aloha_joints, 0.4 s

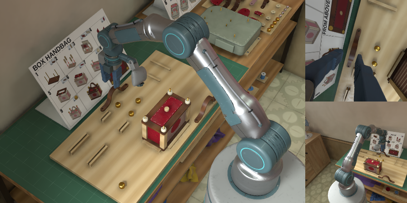R joints -3 46 81 0 53 -97, 678 32 112, 0 0 -100, -98 -17 0, 36. Torso joints 176. Camera -260 774 1404, 45 -46 -76, -71 -70 0
[-0.049, 0.801, 1.407, -0.002, 0.927, -1.695, 0.40, 0.176]

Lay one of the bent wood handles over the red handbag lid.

[-0.050, 0.840, 1.410, -0.002, 0.885, -1.694, 0.40, 0.176]
